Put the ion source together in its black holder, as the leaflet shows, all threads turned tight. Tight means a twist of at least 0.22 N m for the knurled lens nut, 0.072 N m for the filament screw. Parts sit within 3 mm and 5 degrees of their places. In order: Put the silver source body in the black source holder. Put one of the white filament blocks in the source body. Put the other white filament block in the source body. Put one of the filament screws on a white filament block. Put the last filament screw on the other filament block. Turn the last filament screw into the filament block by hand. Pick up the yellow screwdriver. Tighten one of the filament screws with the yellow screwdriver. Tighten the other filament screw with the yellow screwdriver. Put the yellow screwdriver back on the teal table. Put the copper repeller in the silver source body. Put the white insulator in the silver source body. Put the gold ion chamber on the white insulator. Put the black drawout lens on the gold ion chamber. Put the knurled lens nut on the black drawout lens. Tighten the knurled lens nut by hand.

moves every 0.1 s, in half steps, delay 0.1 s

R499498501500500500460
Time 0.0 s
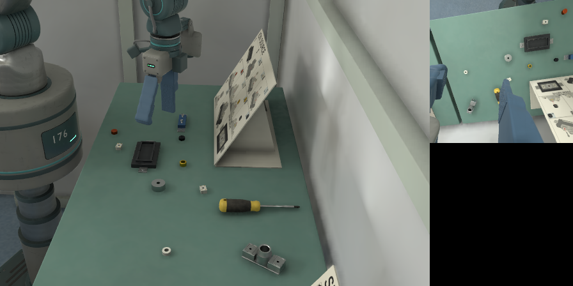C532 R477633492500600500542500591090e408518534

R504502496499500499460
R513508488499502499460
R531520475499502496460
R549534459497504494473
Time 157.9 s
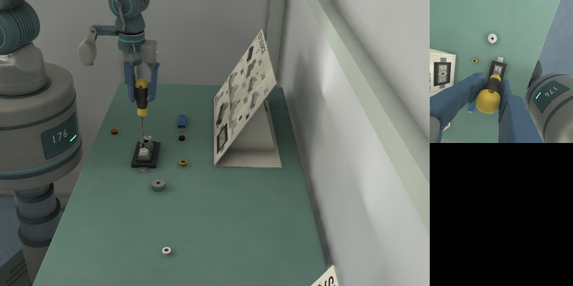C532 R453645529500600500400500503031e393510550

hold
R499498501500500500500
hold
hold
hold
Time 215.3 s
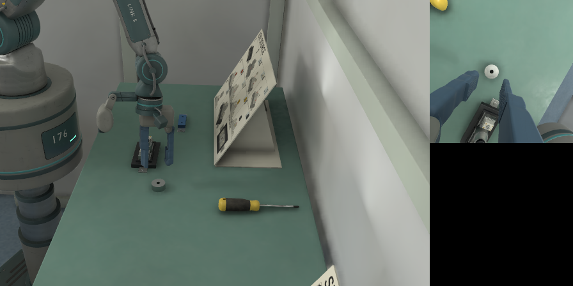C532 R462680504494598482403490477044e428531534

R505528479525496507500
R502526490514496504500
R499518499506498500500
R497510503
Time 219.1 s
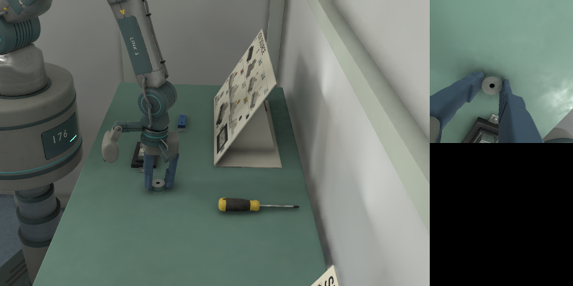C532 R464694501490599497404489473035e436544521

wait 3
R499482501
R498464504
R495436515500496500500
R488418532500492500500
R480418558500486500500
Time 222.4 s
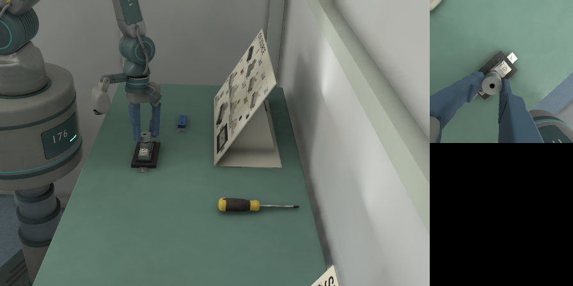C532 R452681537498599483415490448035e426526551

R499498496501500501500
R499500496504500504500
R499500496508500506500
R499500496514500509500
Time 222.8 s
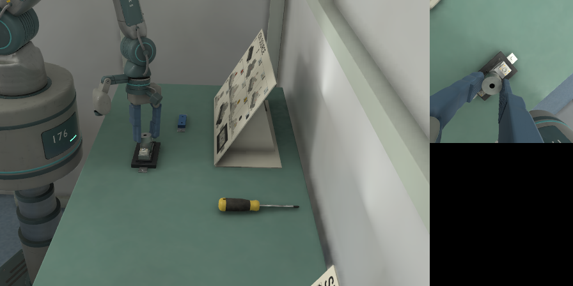C532 R452681536497599485415489448035e427526550

R499500499515500508500
R500500500512500505500
R499500501507500502500
R499502501
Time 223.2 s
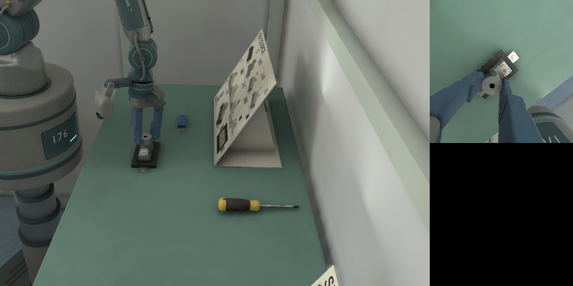C532 R452682536491599494416489447035e428528546

hold
hold
hold
R497496503500522500500
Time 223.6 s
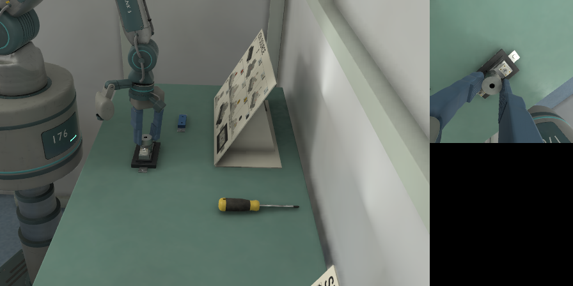C532 R452682536491599494416489447035e428528546

R495496507500546500500
R494498511500580500500
R495498515500604497500
R499498517501618499500
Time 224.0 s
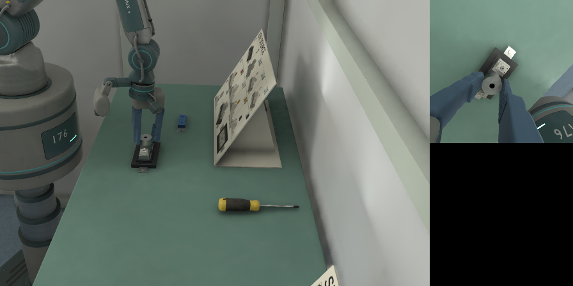C532 R452682538489599497404489474035e428528546

R503496519501620499500
R506496516500622500500
R508496515500622500500
R511498512501620499500
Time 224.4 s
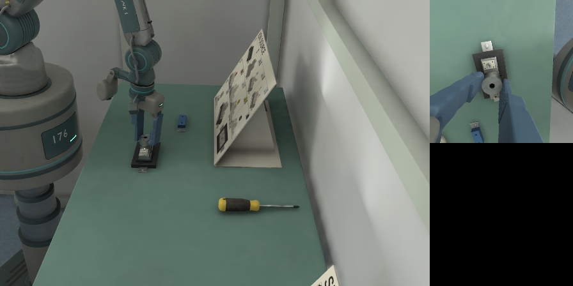C532 R452682541491599505416490554035e428528545

R514498509501620499500
R515498505501620499500
R517498501501620499500
R516498497500620500500
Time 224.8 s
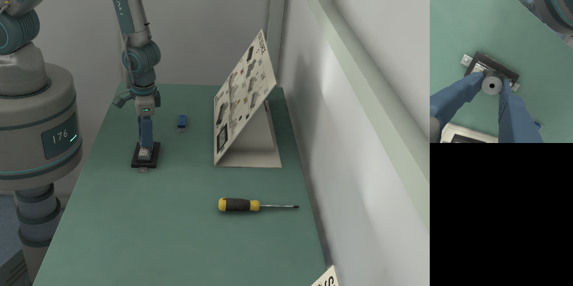C532 R456682543498599510485490598035e428528544

R513498494500616500500
R510496494499594499500
R506498495499568499510
R501498499499536499507
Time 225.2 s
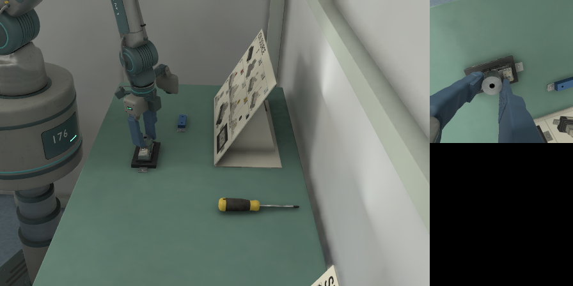C532 R459682542506599508559490580035e427528544

hold
R497496500500500500500
hold
R500498500
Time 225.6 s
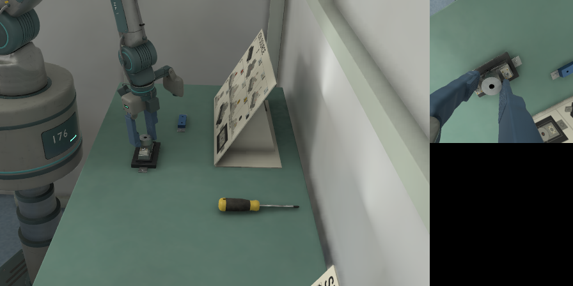C532 R460682542507599507571490570042e427528544

R500498503500496500500
R497498505500480500500
R493498507500458500500
R487498506500428500500
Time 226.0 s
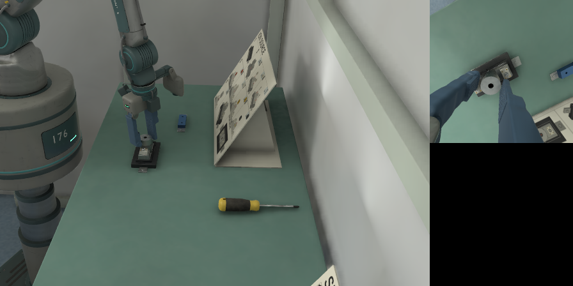C532 R460682543507599508567490573042e427528545

R483498508500402500500
R478498506500390500500
R476498503500388500500
R476498497500388500500
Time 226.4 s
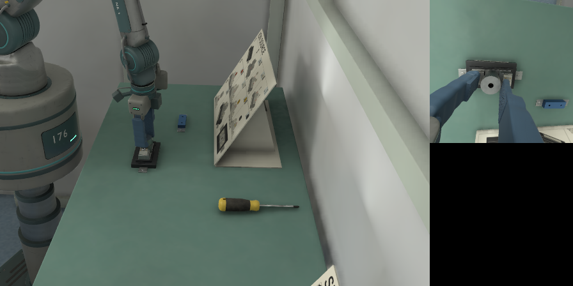C532 R457682544501599510512490599042e427528544

R478498493500388500500
R482500489500388500500
R484500488499388501500
R487498485499388501500
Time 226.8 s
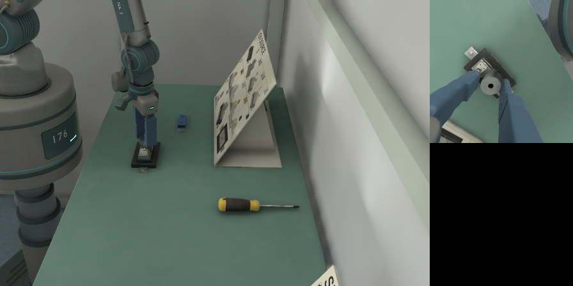C532 R453682543494599508438490578042e427528544

R490498482499388501500
R493498480499388501500
R495498480500388500500
R501498480500388500500
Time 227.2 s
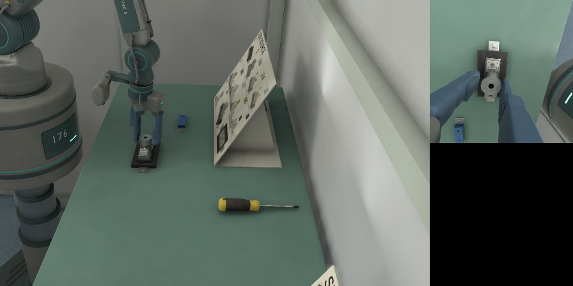C532 R451682539490599501401490510042e428528545

R504498480499388499500
R509498484497388500500
R509496486497392500500
R510496491499412499500
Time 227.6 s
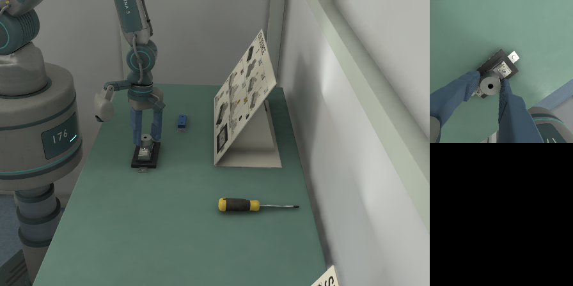C532 R452682535492599494423490437042e428528546

R509498495500438500460
R504498499500468500460
R501498501500490500460
R499496501499500499462
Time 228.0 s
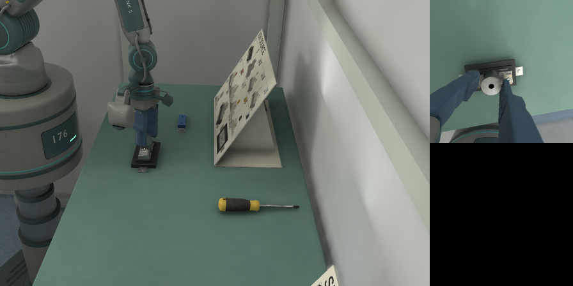C532 R454682534495599491462490408038e428528546

hold
hold
hold
hold
hold
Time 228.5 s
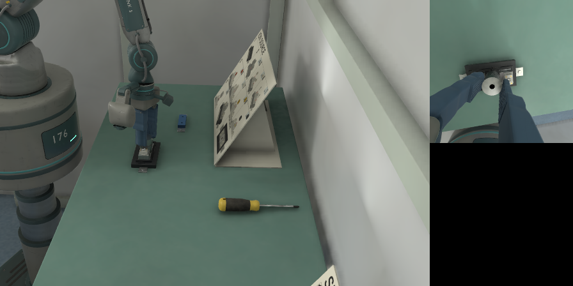C532 R454682534496599490462489408034e428528547

hold
R497496500
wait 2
R494496500500520500500
R491496502500544500500
R487496506500576500500
R485496510500598500500
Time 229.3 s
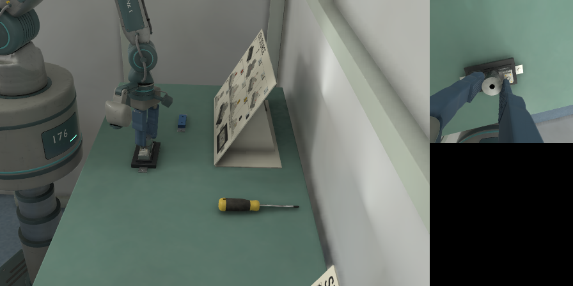C532 R454682534494599491449489415034e428528546

R486496515500610500500
R489496515500612500500
R493496517501612499500
R498496518501612499500
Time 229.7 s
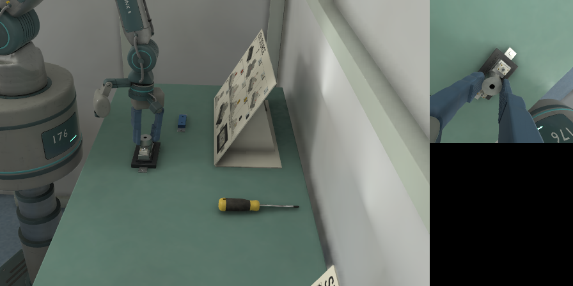C532 R452682537490599496405489470034e428528546

R500496518503612500500
R503496519503612500500
R506496516501612499500
R509496513500612500500
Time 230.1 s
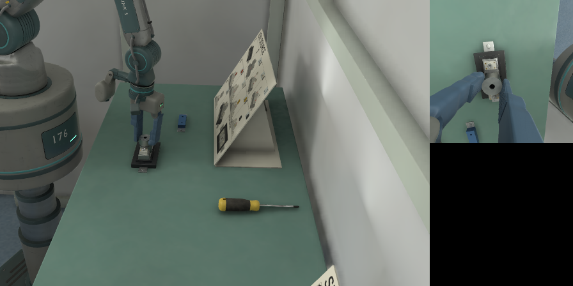C532 R452682541491599505412489547034e428528545

R512496511500612500500
R515496508501612499500
R517496504500612497500
R516496499499612499500
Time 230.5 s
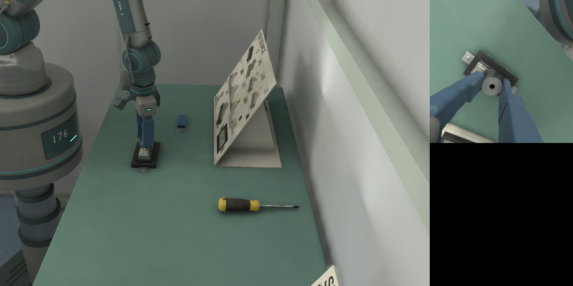C532 R455682543496599510472489595034e428528544

R516496497499612499500
R516496494499608499500
R512496492499588499500
R507496493499562499500
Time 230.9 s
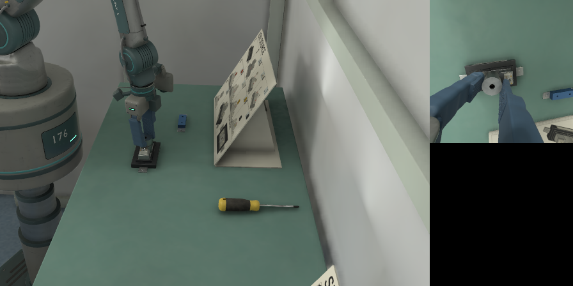C532 R458682543505599509548490587034e427528544

R502496496499532499500
hold
hold
R497496500500500500500
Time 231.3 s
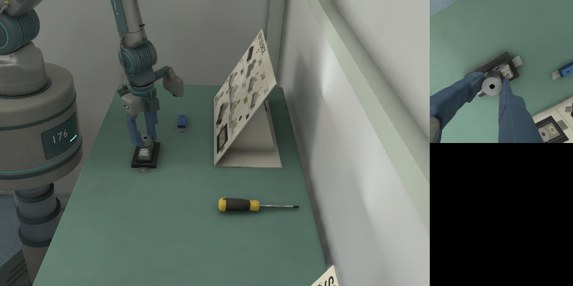C532 R460682542507599507571490570034e427528544

hold
R497496500500500500510
R497496500500500500508
hold
hold
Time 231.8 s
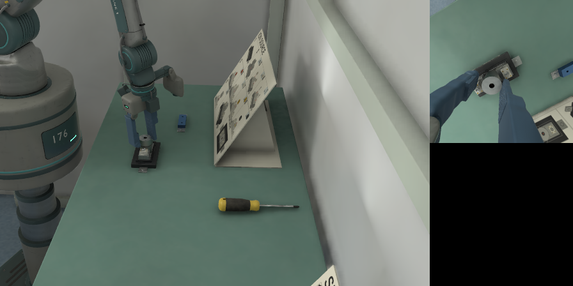C532 R460682542507599507571490570044e427527544

hold
R499498501
R498498504500488500500
R495498507500470500500
R491498508500442500500
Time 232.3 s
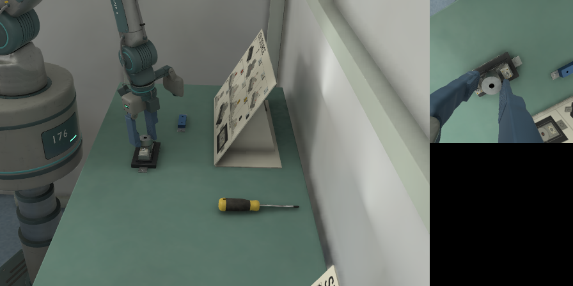C532 R460682542507599507569490572042e427527544

R485498508500414500500
R478498506500394500500
R476498503500388500500
R476498500500388500500
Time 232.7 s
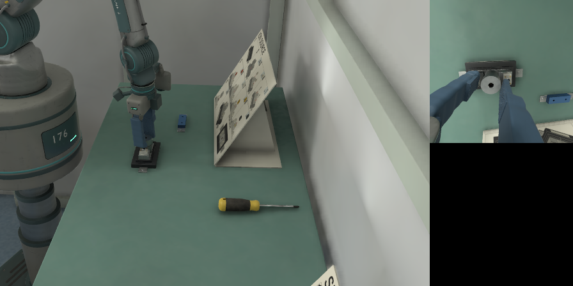C532 R457682544502600510522490597042e427528544

R478498496501388501500
R479500492501388501500
R482500489500388500500
R485498486500388500500
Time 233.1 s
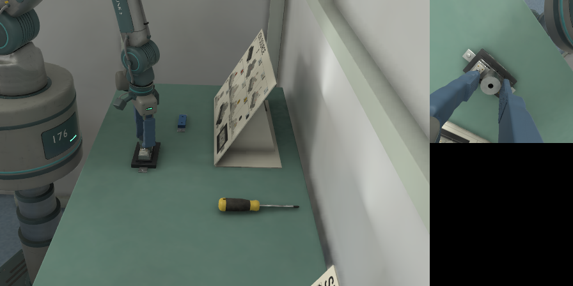C532 R453682543495599509446489583042e427528544

R488498484499388501500
R491498481497388500500
R495498480499388499500
R498496480500388500500
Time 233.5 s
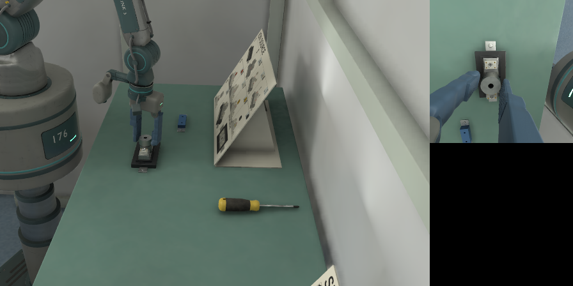C532 R451682540490599503403490520042e428528545

R503498479499388501500
R505498482497388500500
R511498485499390499500
R512496489499402499500
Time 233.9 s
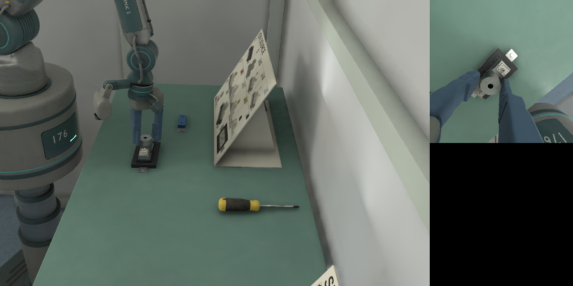C532 R452682535491599495418490444042e428528546

R510498494499424499500
R506498497499454499460
R501498499500480500460
R499498501500496500460
